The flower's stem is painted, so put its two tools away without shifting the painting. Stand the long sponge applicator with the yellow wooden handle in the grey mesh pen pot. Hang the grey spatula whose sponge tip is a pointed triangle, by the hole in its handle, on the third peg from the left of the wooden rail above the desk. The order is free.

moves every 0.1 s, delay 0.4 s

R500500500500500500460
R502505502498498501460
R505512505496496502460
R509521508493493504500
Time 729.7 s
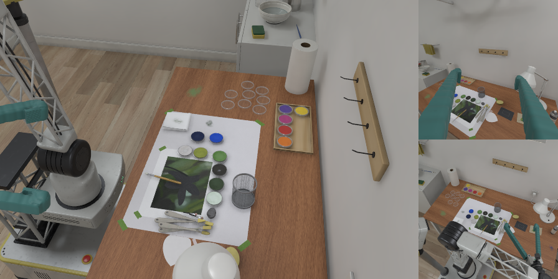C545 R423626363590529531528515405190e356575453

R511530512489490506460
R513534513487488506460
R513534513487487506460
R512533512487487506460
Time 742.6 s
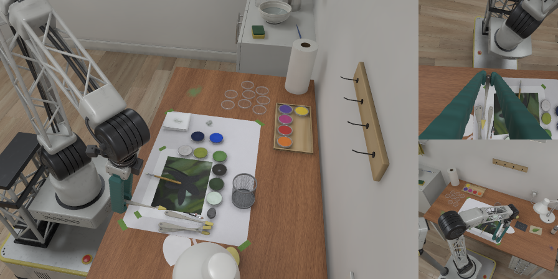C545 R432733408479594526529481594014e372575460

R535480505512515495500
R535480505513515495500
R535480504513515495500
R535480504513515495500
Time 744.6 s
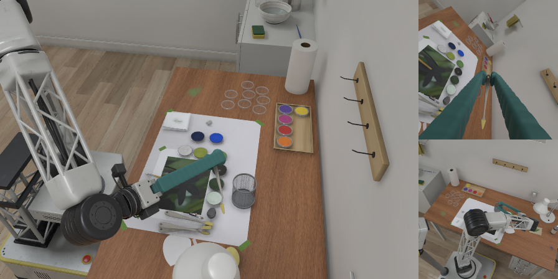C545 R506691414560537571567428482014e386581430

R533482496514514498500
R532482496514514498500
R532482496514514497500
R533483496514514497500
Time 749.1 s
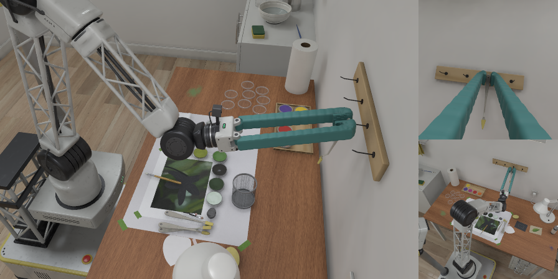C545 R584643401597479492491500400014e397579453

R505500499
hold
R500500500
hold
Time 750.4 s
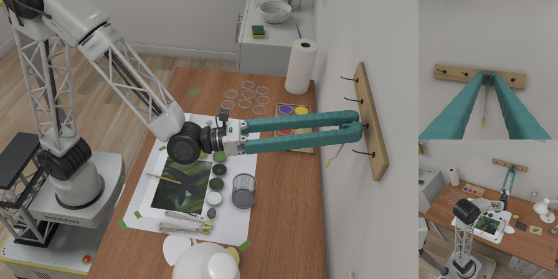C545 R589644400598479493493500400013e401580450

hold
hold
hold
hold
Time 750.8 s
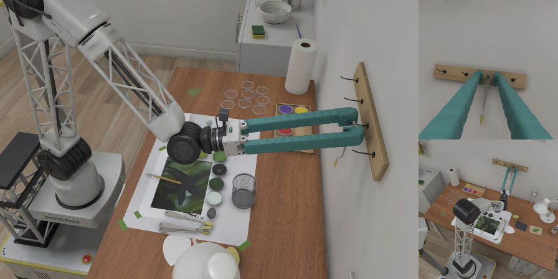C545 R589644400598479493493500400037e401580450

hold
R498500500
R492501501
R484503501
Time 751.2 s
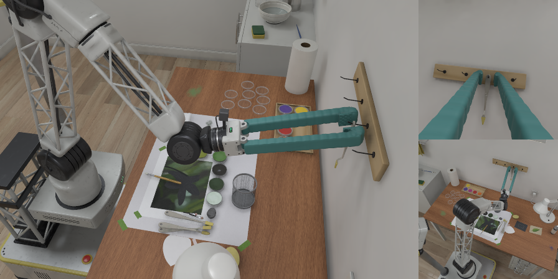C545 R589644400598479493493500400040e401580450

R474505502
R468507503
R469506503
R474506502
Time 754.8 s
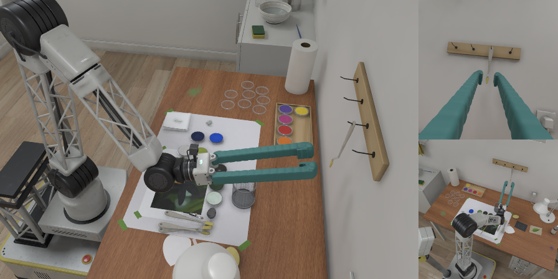C545 R569677401598479493493500400040e390606454

R504509555498486504500
R502511555498485505500
R498512555498484506500
R495514555497484506500
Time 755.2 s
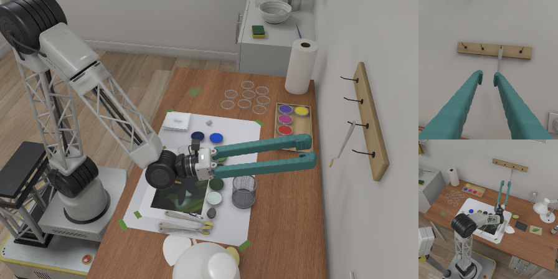C545 R571678414598482503502499400040e389606455

R493517554497485507500
R491518553497485508500
R487519552496485508500
R485521550495485508500
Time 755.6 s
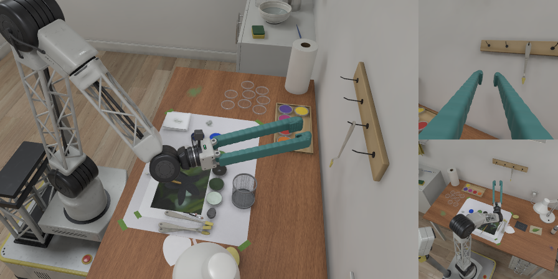C545 R570683437597489522522497403040e387605457

R482523548495485508500
R479525546495486509500
R476527544494486510500
R473529541493486510500
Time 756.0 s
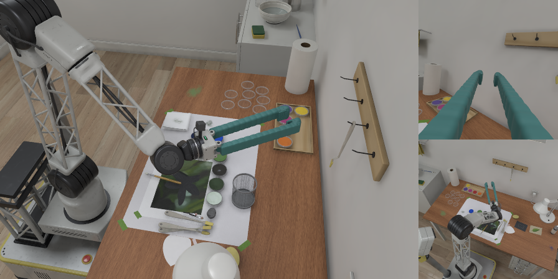C545 R566691459591500541541495409040e384605459

R470531537493486511500
R468531534492487511500
R466532530491487511500
R463534525490488512500
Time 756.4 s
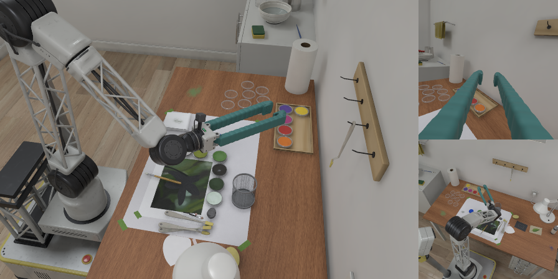C545 R557701478582514556557495418040e381604461

R461536519489488512500
R459535514488489512500
R459535507487489512500
R459533502486490512500
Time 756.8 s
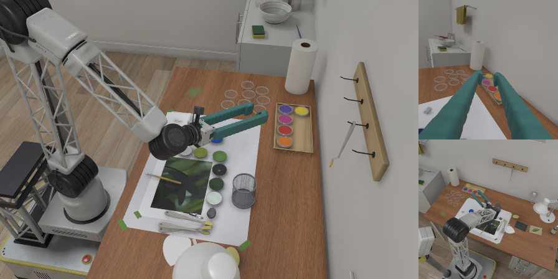C545 R543715492568532566571495430040e377604463

R460526495485491512500
R460516488484492511500
R463509480483493510500
R465507475483494509500
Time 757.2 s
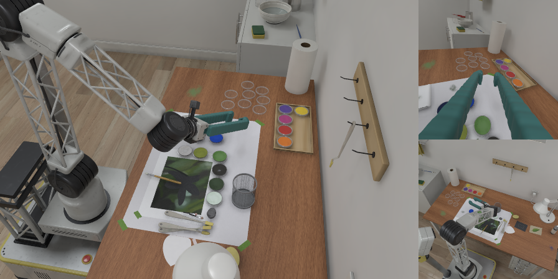C545 R525730497551553567581496442040e372603466

R467506470482495508500
R470506465482496507500
R473505459481497507500
R476506455481498506500
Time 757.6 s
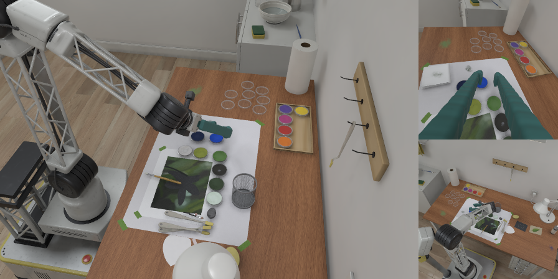C545 R509736490536574557587495451040e363603470

R480505453480498504500
R483506450480498503500
R487505447480499502500
R490505447480500502500
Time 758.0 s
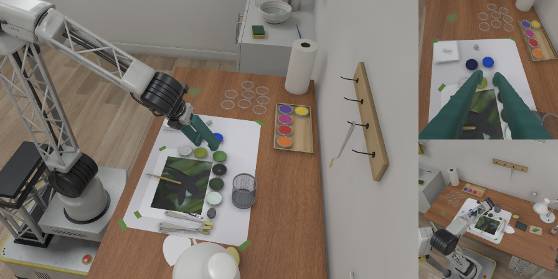C545 R497739474527589538590491457040e354603473

R493505453481500501500
R496504460484500500500
R498501470488501499500
R499500480491501499500
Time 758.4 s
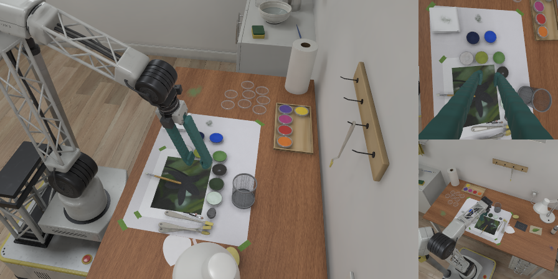C545 R490741453523596513591483463040e348603475

R499499491
hold
R500500500
hold
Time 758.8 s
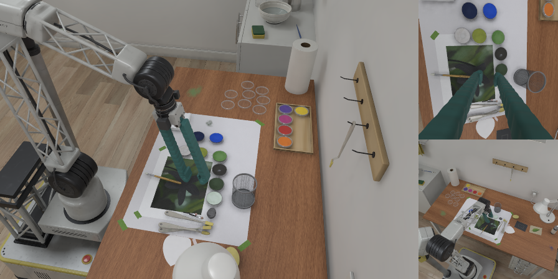C545 R488742438524597496591476466040e344603475

R500501500
R498506501
R495511502
R495513502
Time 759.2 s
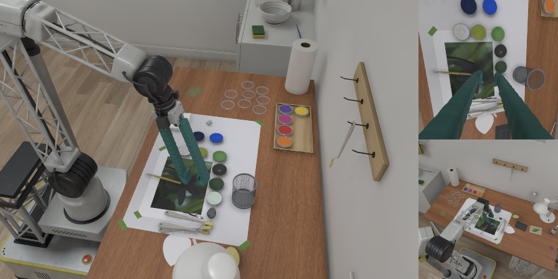C545 R488742436524597491591474467040e343604476

R495513501
R498511501
R498508501
R495505502
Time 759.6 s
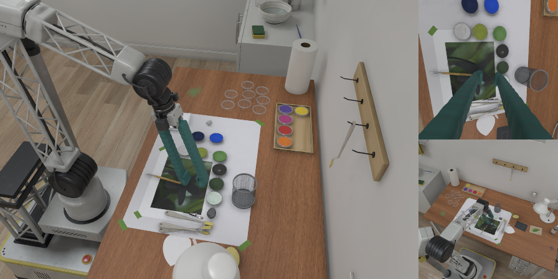C545 R487745436524597491591474467040e343604476

R490502503
R485500506
R480500508500500501500
R477500509
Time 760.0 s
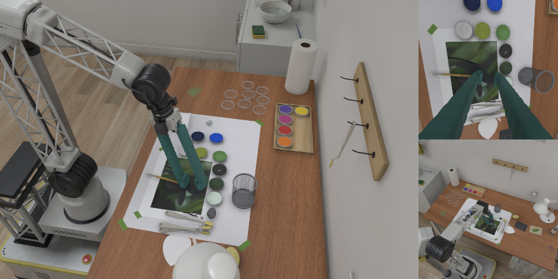C545 R486750437524597491591474467040e343604475

R476500509
R476499509
R476500509
R478500508
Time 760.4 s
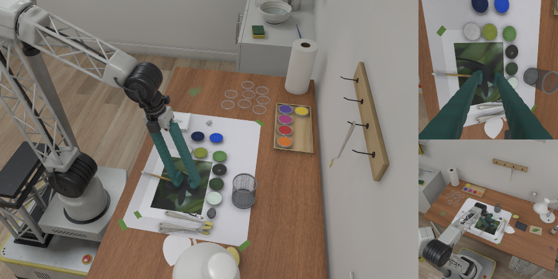C545 R479750439524597491591474467040e337604477

R479500508501500502500
R481500507
R484500506
R488500504
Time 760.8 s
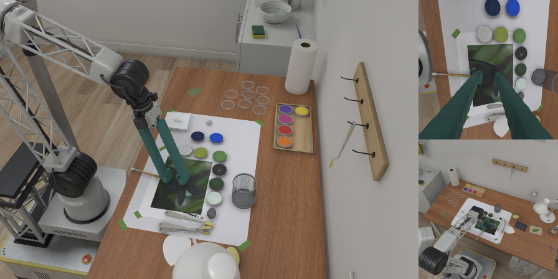C545 R469750443524597491591474467040e325606479

R493500503
R498495501
R502489499500499501478
R500488500499496501500
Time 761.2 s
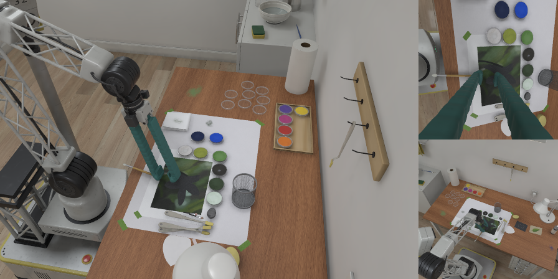C545 R461749446523597491591475467040e318608480

R495492502498492500500
R488496504497488501500
R484499506496484501500
R483501507496482501500
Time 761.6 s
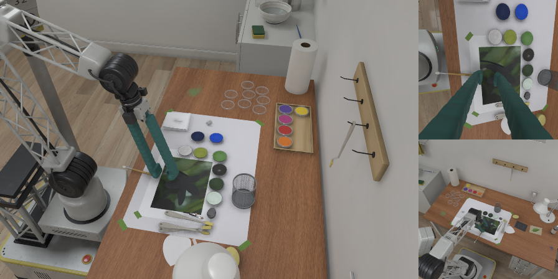C545 R460747446522597492592476468040e316609481

R482501507496482501500
R482501507496482502500
R482501507496482502500
R482501507496482502500
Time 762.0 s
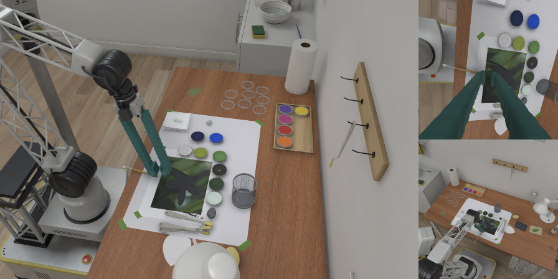C545 R456745448523597491596476484018e309610481

R482500507495481502500
R482501507495481502500
R482501507496482502500
R482501507496482502500
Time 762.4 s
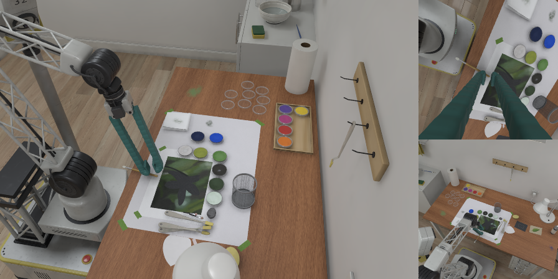C545 R447746451524597491596477515018e300614482

R482501507496482502500
R482501507496482502500
R482501506496482502500
R482501506495482503500
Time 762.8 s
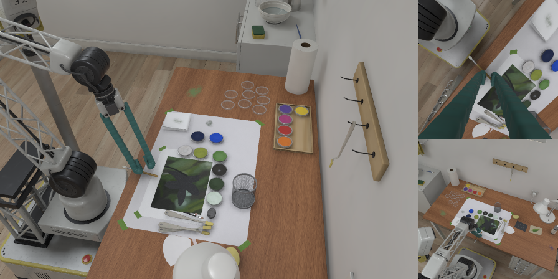C545 R440746454525596491589481542018e290618481

R482501507495482503500
R482501507496482502500
R482501508496482502500
R482501507496483502500
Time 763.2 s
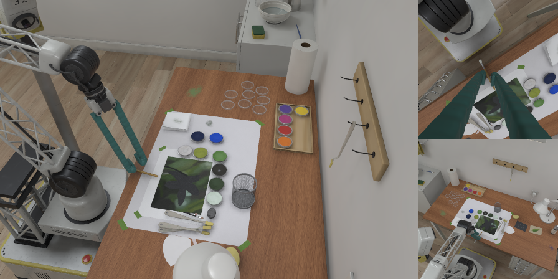C545 R432747456526596491574487565018e280622480

R484500506496484502500
R487500506497486502500
R489501505498488502500
R492501504499492501500
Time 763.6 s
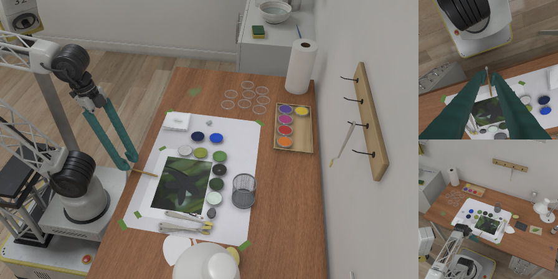C545 R424747459526596490555494584018e270627475

R495500502499495501500
R498500501
hold
hold
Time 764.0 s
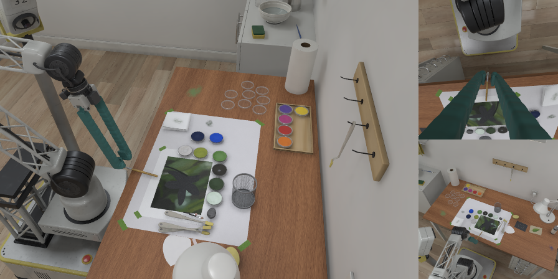C545 R418747461526596490537499593018e264631470

R501506498500499500500
R503513497
R502517498500499500500
R501517499
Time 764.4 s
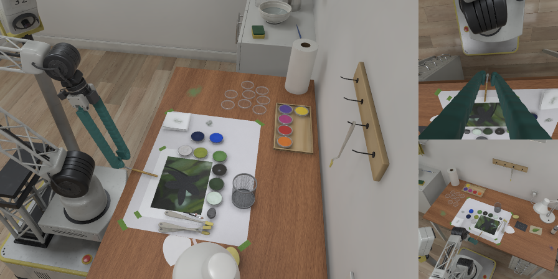C545 R418747462526596490535500594018e262632468

R500515500
R500512500
R500507500
hold
